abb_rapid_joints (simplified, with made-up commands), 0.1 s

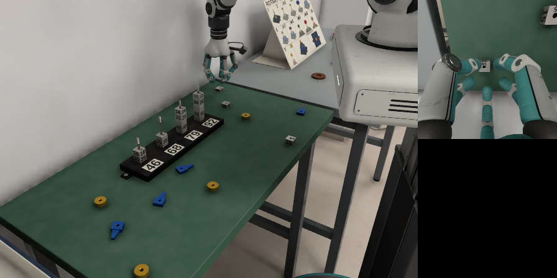R joints 48 72 59 -1 49 -64, 504 -520 57, -1 1 -100, 96 28 0, 42, tips 0 -29 147, 27 -9 147, 17 24 147, -17 23 146, -27 -9 147. Torso joints 870. Base. Camera 240 763 599, 20 -83 -53, -97 -22 -2
MoveAbsJ [48.3,72.4,58.7,-0.9,49.2,-64.2], v10, fine, tool0;
g_MoveTo 41.5;
Set_thumb [0.0,-28.6,146.8];
Set_index [27.3,-9.0,146.8];
Set_middle [16.7,23.5,147.0];
Set_ring [-16.9,23.3,146.3];
Set_little [-27.4,-8.9,146.9];
Set_torso [870.3];
Set_base [0.0,0.0,0.0];

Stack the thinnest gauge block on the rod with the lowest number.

MoveAbsJ [48.6,74.4,56.6,-1.2,48.6,-64.3], v150, fine, tool0;
g_MoveTo 41.2;
Set_index [28.0,-9.0,146.9];
Set_middle [16.7,23.4,147.0];
Set_ring [-16.6,23.0,146.2];
Set_little [-27.3,-8.8,147.0];
Set_base [-0.1,-0.2,0.0];
